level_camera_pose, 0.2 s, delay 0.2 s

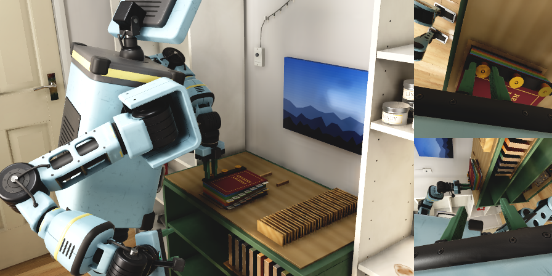R -116 640 978, 36 32 88, 15 91 -39, 60. L -14 726 1586, 0 100 0, 74 0 67, 25. Base. Camera 817, -1 34 94, 100 4 0
R471660495536532588515591461060 L497681647500600500574500567025 B500500500

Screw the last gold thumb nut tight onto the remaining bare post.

L497681646500600500567500574040
